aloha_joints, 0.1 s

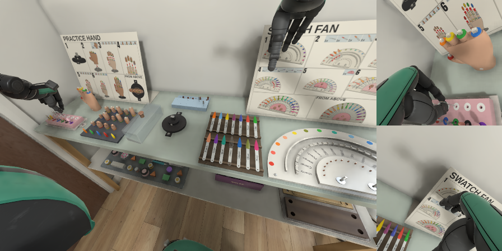R joints 111 17 -69 83 -120 97 -121, 602 4 257, 0 0 -100, 100 0 0, 96, tips 15 -12 123, 21 106 124, 4 106 125, -13 107 122, -28 104 102. L joints 36 114 -55 78 98 -27 16, 379 783 72, -4 19 -98, -79 -60 -9, 0, tips 16 -37 124, 16 -55 126, 7 -43 70, -10 -41 62, -22 -40 55. Torso joints 163. Camera 181 37 405, 61 35 -71, 40 -91 -10
[0.627, 1.993, -0.966, 1.356, 1.715, -0.472, 0.281, 0.00, 0.016, -0.037, 0.124, 0.016, -0.055, 0.126, 0.007, -0.043, 0.070, -0.010, -0.041, 0.062, -0.022, -0.040, 0.055, 1.931, 0.293, -1.204, 1.449, -2.090, 1.690, -2.110, 1.00, 0.015, -0.012, 0.123, 0.021, 0.106, 0.124, 0.004, 0.106, 0.125, -0.013, 0.107, 0.122, -0.028, 0.104, 0.102, 0.163]

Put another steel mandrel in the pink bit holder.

[0.624, 1.994, -0.964, 1.359, 1.710, -0.469, 0.287, 0.00, 0.017, -0.042, 0.123, 0.016, -0.051, 0.124, 0.007, -0.043, 0.070, -0.010, -0.041, 0.062, -0.021, -0.040, 0.055, 1.931, 0.293, -1.205, 1.449, -2.090, 1.689, -2.110, 1.00, 0.015, -0.012, 0.123, 0.021, 0.106, 0.124, 0.004, 0.106, 0.125, -0.013, 0.107, 0.122, -0.028, 0.104, 0.102, 0.163]
